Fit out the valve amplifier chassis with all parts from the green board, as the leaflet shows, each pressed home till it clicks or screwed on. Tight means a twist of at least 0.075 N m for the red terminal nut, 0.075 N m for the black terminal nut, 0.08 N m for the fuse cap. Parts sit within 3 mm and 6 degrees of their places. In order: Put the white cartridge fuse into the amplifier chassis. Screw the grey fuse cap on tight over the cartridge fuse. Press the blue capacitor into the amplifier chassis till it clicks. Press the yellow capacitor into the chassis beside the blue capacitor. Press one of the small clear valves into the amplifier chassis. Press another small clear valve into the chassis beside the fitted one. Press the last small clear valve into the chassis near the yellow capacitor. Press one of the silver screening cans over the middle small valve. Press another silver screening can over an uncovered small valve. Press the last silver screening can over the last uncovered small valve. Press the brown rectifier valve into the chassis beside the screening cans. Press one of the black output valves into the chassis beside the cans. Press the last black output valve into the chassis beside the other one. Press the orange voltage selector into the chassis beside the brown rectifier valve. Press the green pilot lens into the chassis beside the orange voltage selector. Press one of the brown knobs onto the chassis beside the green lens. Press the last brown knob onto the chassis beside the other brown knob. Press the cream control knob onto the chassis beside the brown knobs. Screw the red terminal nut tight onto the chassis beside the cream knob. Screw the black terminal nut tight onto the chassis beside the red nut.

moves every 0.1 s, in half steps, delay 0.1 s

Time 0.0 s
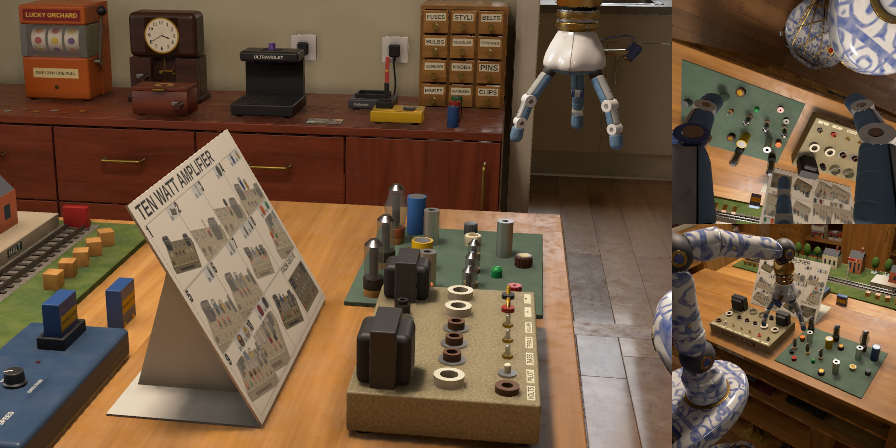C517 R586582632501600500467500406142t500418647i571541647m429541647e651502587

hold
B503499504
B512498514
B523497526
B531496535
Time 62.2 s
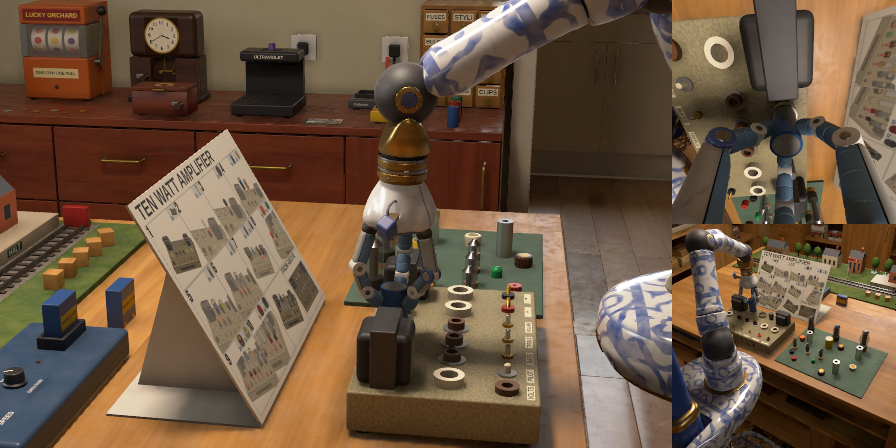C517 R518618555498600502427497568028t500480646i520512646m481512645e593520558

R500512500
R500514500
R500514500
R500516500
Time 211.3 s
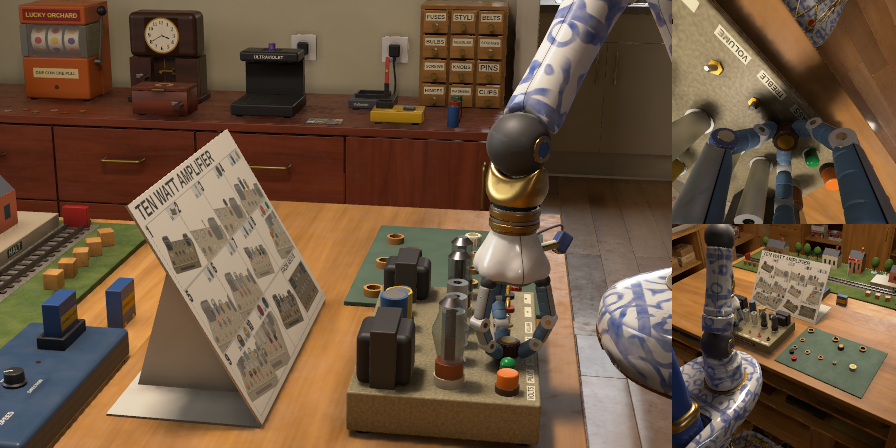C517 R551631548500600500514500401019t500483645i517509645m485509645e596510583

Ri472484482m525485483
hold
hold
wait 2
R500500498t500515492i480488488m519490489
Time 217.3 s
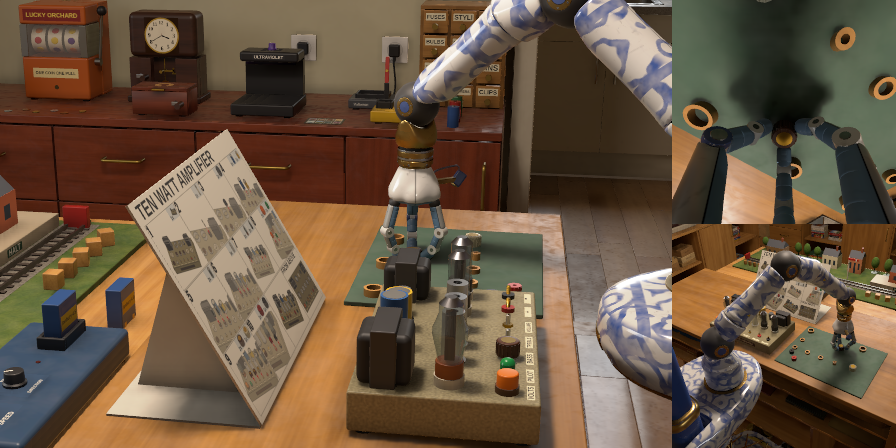C517 R532643674500600500498500400028t500478646i519511647m482510647e584532632

Rt500504500i496498500m505498500
Rt500503498i494497497m506497497
Rt500512494i484490490m516490490
Rt500520489i474485482m525485482
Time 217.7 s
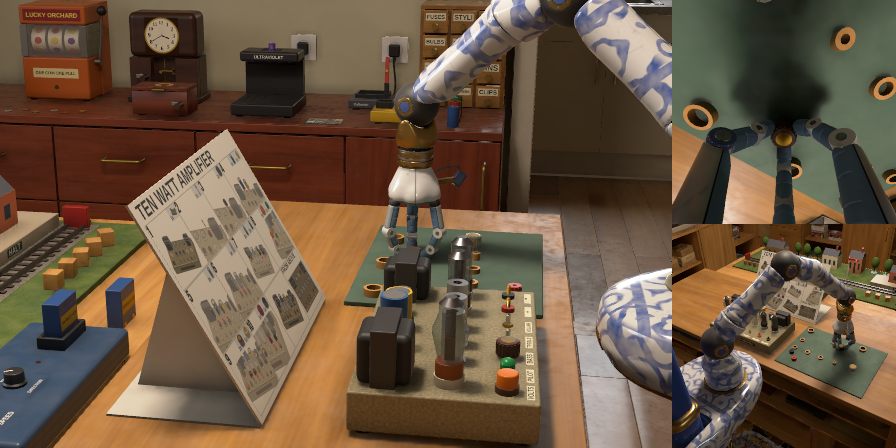C517 R532643674500600500498500400022t500480646i517509646m484509646e584532632

Rt500522488i473485481m527485481
R501496498t500516492i480489488m520489488
R507478488t500514493i481490490m519490489
R518460473
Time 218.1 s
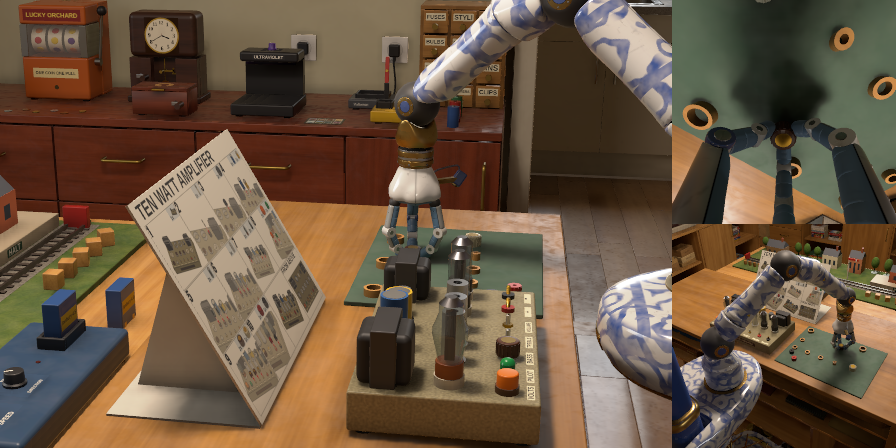C517 R533642673500600500498500400021t500481645i516509645m485508646e584532632

R535458449500498500500
R549466429500494500500t500516493i479489488m519488488
R555472418500494498500t500518491i476487485m522486485
R558478415498494499500t500520490i474486483m525485483
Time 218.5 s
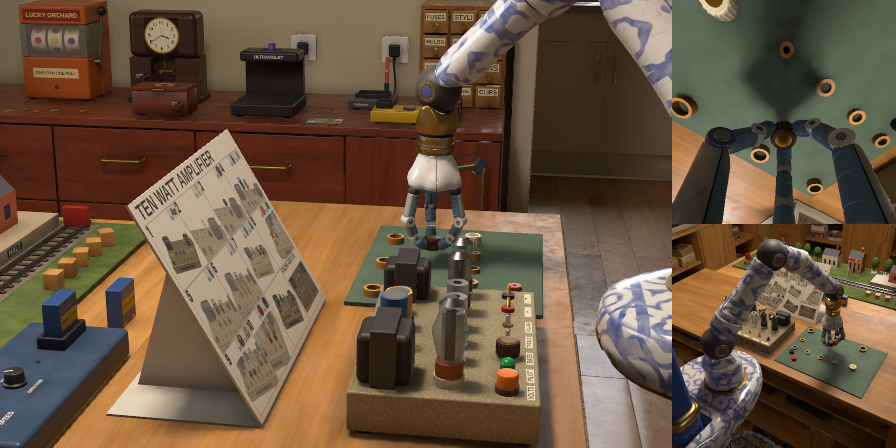C517 R542634659499600501501501400021t500481645i516509646m485508646e594519621

R556482415498494499500t500521489i473485482m526485482
R556482413
R553482410500496498500
R548482407500494498500
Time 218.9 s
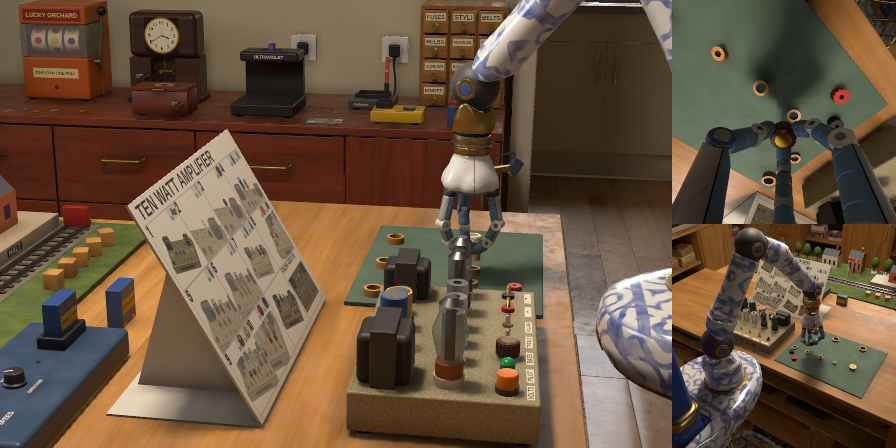C517 R554630640499600501504501400020t500481645i516509646m485508646e604509610

R540480405498494499500
R533480404498494499500
R526480400498494499500
R517480397498494499500
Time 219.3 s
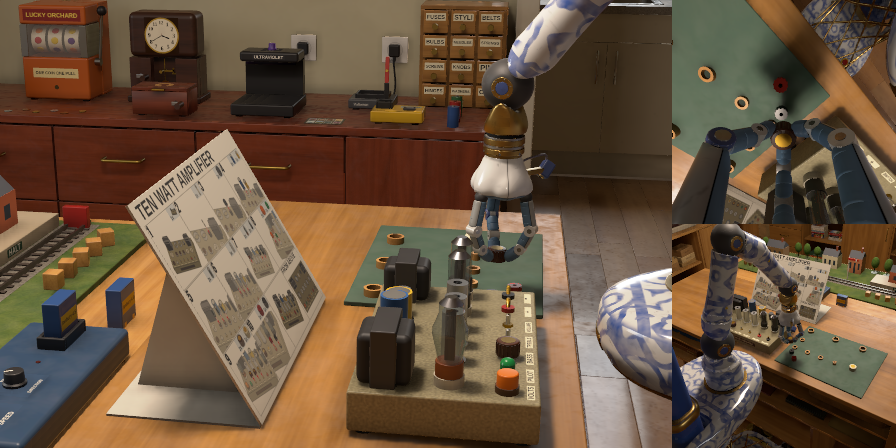C517 R561625619499600501508501400020t500481645i516509646m485508646e615504599

R507480398498494499500
R500480395498494499500
R492482395498494499500
R484482395
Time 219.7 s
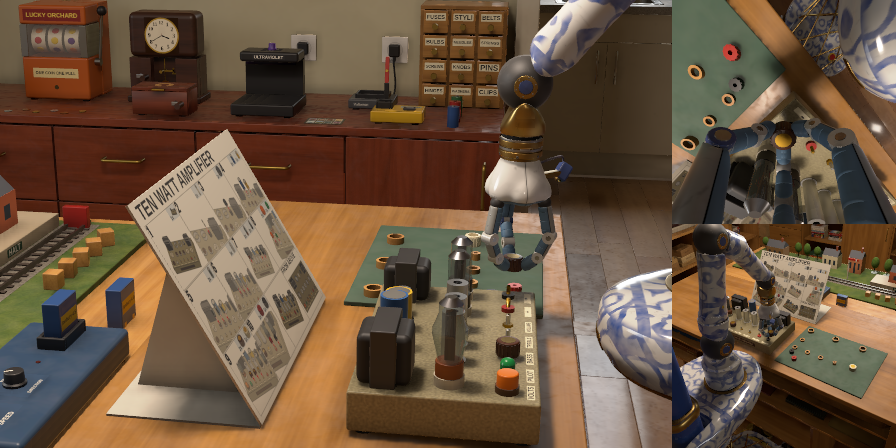C517 R562621596500600501513501401020t500481645i516509646m485508646e621503592

R480482398498496499500
R478482396498494499500
R476484397498494500500
R477488399498494500500
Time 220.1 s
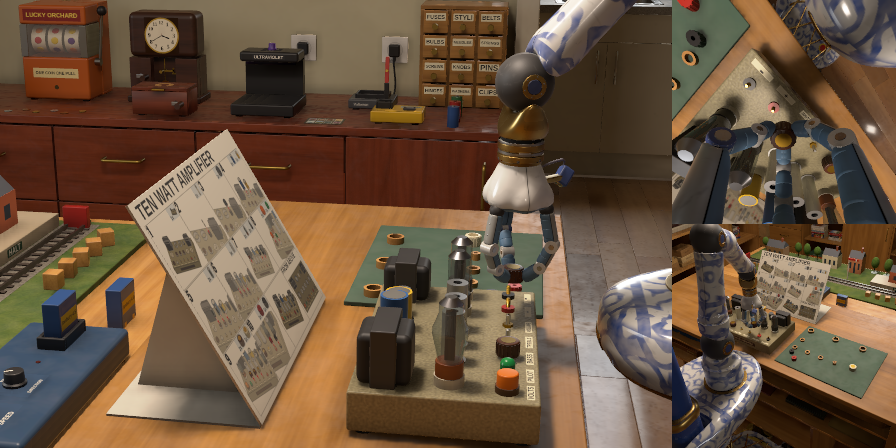C517 R558618577500600501515501401020t500481645i516509646m485508646e620503589

R479510410
R483530426498496499500
R490534457
R496528482
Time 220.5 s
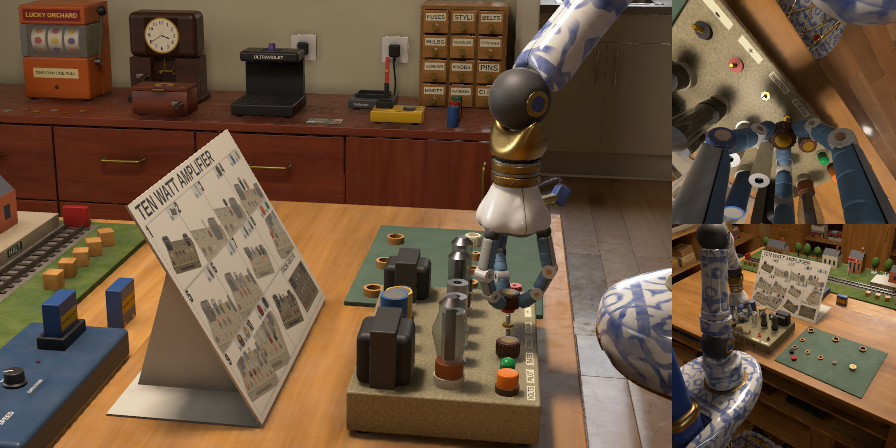C517 R553622559501600501519501402020t500481645i516509646m485508646e608506587

R499516496
R498508500t500516493i480490488m519487488
R500502500499500502500t500514493i481490489m518488489
hold
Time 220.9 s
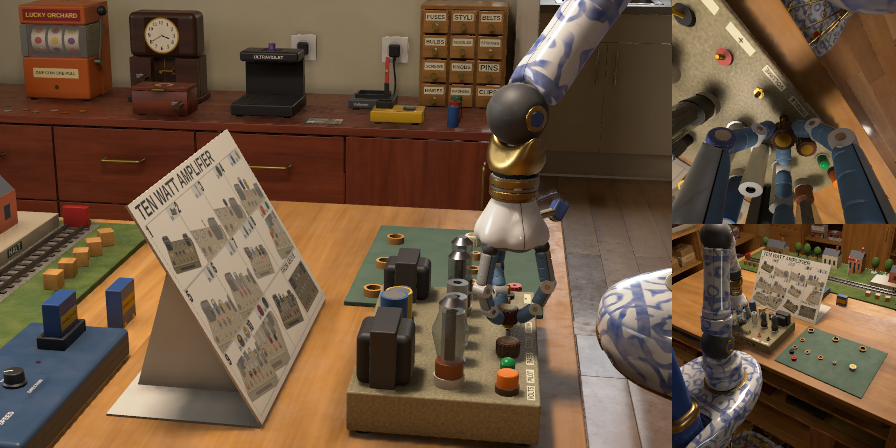C517 R553624559500600500519500402021t500481646i516509646m485508646e606506587

Rt500515493
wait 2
R500502502
R502506501
R504510501
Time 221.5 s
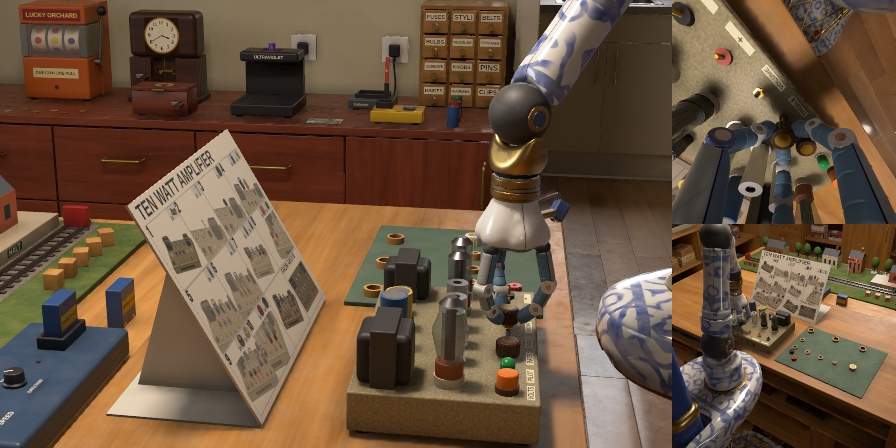C517 R553625559500600500519500402021t500481646i516509646m484508646e606506587

R502510501
R500510502
R500510500
R500510500
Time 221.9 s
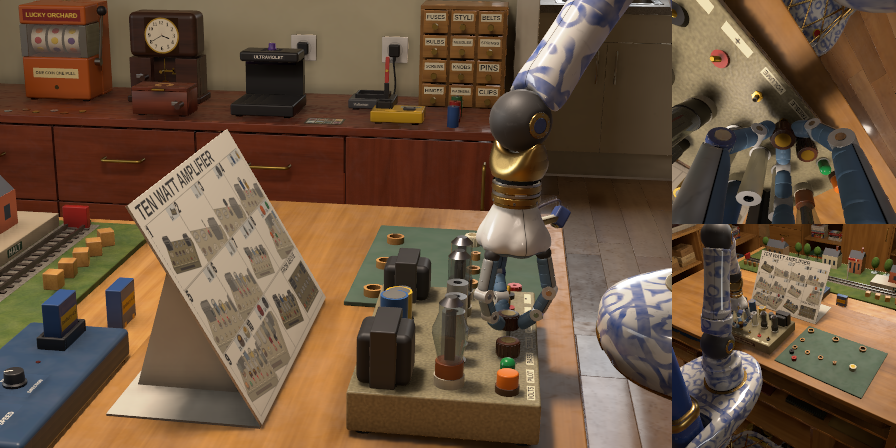C517 R554627559500600500519500402021t500481646i516509646m484508646e604507587

R500510500500500500500
R500514500t500517492i479488488m521488487
R500512500t500515493i482490490m519489489
R500510500
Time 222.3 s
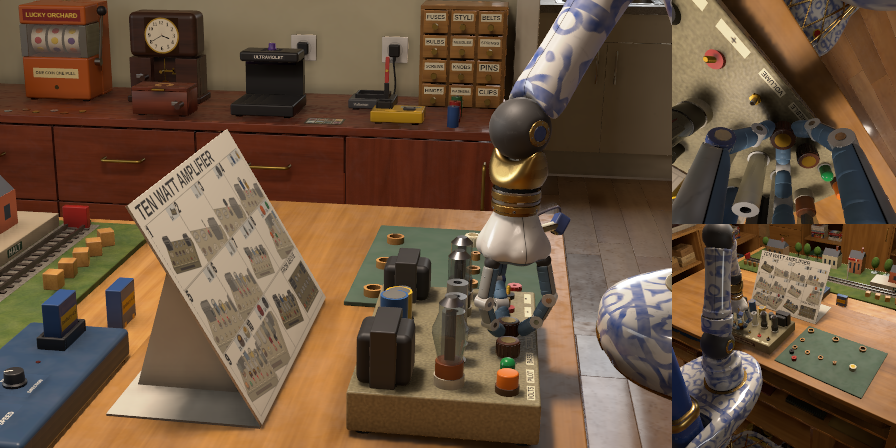C517 R554630559500600500519500402021t500481646i516509646m484508646e603508587

R500510500
R500512500t500516492i480489488m520488488
R500516500t500518490i478488486m523487485
R500520500t500520489i476486484m525485483
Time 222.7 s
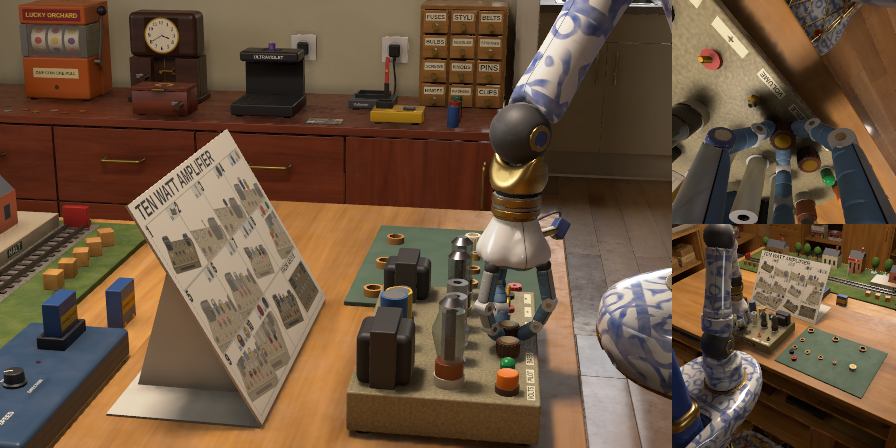C517 R554631559500600500519500402020t500481645i516509645m484508646e602508587

R498500500t500521489i474486482m527485481
Ri474486483m527486482
hold
hold
